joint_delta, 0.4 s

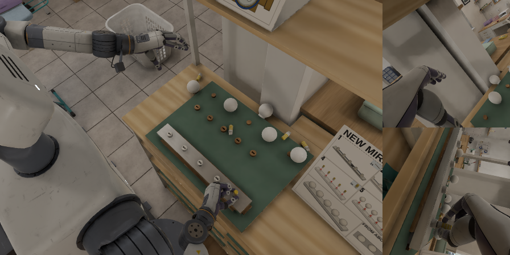R joints -18 43 -48 124 -56 -41 12, 367 -160 74, 79 -35 -51, 43 90 4, 4, tips 16 33 124, 16 58 125, 6 44 66, -10 42 59, -21 40 53. L joints 60 86 -78 130 19 -20 64, 505 258 304, 45 -23 -86, -77 38 -51, 96, tips 15 12 123, 21 -106 124, 4 -106 125, -13 -107 122, -28 -104 102. Torso joints 871. Base. Camera 135 -373 1022, 27 45 -85, 74 -67 -12

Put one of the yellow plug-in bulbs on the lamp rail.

R500498501496497502503496t500505499i500495498m500500500r500500500l500500500 B500500500
